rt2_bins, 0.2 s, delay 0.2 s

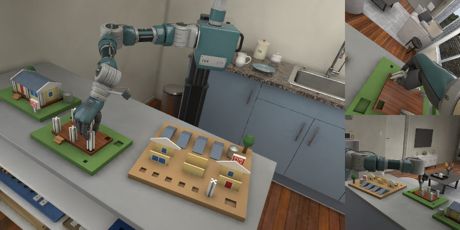R 609 -470 965, -3 0 -100, 85 -52 -2, 7, tips 15 30 124, 16 60 125, 7 44 71, -9 40 63, -22 39 57. Base. Camera 1323 -265 1538, -85 9 -53, 1 99 15

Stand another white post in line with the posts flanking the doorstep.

0 128 128 125 128 128 128 248 128 128 128 128 128 128 128 128 128 128 128 128 128 128 128 128 128 128
